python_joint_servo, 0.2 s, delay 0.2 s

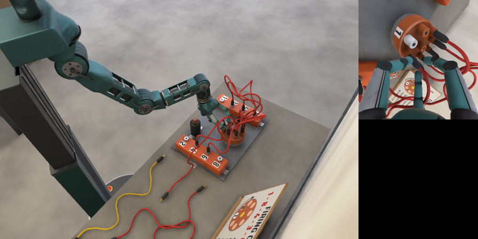R joints 6 28 72 -5 -96 49, 600 -150 150, 40 -61 -68, 38 -57 73, 32, tips 0 -23 152, 20 12 153, -23 13 153. Torso joints 814. Base. Camera 149 -841 1180, 20 61 -77, 91 -40 -8
arm.servo_j([0.109, 0.497, 1.262, -0.096, -1.682, 0.863])
arm.gripper.move(0.032)
arm.move_thumb(0.000, -0.023, 0.152)
arm.move_index(0.020, 0.012, 0.153)
arm.move_middle(-0.023, 0.013, 0.153)
torso.move(0.814)
base.move(0.000, 0.000, 0.000)

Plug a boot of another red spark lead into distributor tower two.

arm.servo_j([0.035, 0.442, 1.470, -0.105, -1.839, 0.920])
arm.gripper.move(0.037)
arm.move_thumb(0.000, -0.026, 0.152)
arm.move_index(0.023, 0.013, 0.153)
arm.move_middle(-0.025, 0.015, 0.153)
